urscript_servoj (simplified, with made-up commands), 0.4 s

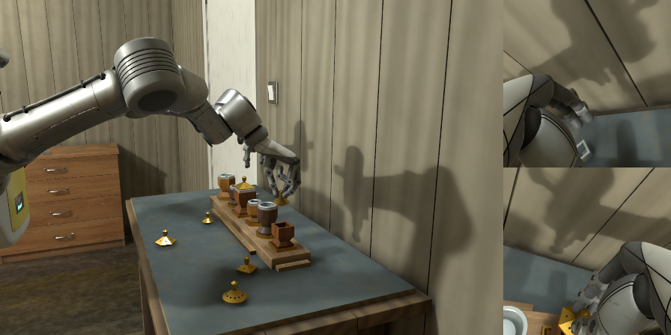R joints 109 51 -109 99 73 -66 100, 757 -171 1009, 0 0 -100, 92 -40 0, 5, tips 16 36 134, 26 56 136, 7 58 136, -11 47 61. L joints 97 44 -91 79 69 -78 91, 820 188 1016, 0 0 -100, -85 -53 0, 66, tips 12 -10 134, 26 -92 136, 7 -92 136, -11 -43 71. Torso joints 635. Base. Camera 335 -1102 1295, 33 92 -21, 94 -34 -1
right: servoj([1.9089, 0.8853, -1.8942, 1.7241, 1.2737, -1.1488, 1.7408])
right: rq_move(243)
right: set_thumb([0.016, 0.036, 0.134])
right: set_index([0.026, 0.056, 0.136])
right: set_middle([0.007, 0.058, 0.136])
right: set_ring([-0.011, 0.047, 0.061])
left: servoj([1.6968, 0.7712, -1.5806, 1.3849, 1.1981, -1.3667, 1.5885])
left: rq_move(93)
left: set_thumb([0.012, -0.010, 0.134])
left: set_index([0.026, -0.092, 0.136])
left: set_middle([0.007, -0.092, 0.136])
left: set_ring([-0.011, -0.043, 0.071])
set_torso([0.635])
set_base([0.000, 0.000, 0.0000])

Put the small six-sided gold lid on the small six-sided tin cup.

right: servoj([1.9496, 0.6328, -1.8566, 1.5777, 1.3982, -1.3325, 1.9581])
right: rq_move(255)
right: set_thumb([0.016, 0.045, 0.131])
right: set_index([0.024, 0.050, 0.134])
right: set_middle([0.007, 0.053, 0.134])
left: servoj([1.6196, 0.8215, -1.6086, 1.2793, 1.1746, -1.2966, 1.5571])
left: rq_move(92)
left: set_thumb([0.011, -0.009, 0.134])
left: set_middle([0.007, -0.093, 0.136])
left: set_ring([-0.011, -0.044, 0.071])
set_base([0.000, 0.000, 0.0002])
